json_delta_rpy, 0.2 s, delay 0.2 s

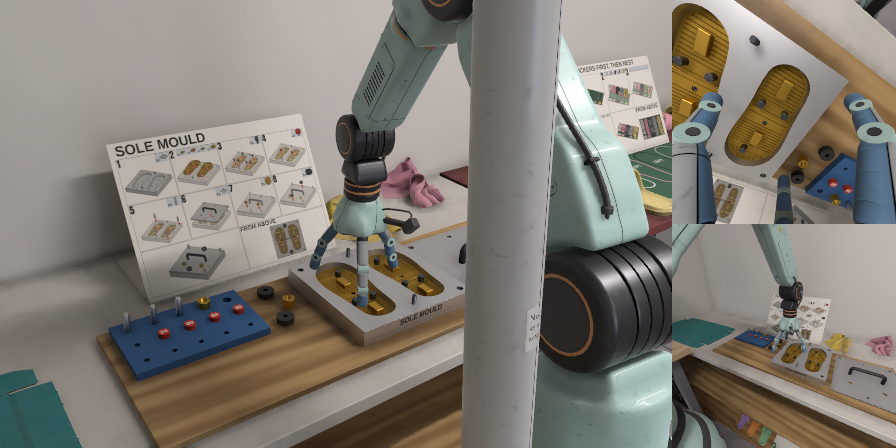R 455 -69 94, 1 0 -100, 0 100 0, 142, tips 0 -82 147, 70 40 147, -71 40 147. Base. Camera -297 527 657, 73 -53 -44, -58 -82 3

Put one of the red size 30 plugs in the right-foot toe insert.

{"arm": {"position": {"x": 3.1, "y": 6.5, "z": -1.0}, "rotation": {"roll": 0.0, "pitch": 0.0, "yaw": -0.5}, "grip": 0.91, "thumb": {"thumb_x": 0.0, "thumb_y": 14.3, "thumb_z": 1.2}, "index": {"index_x": -10.2, "index_y": -6.1, "index_z": 0.0}, "middle": {"middle_x": 10.5, "middle_y": -6.1, "middle_z": 0.0}}}
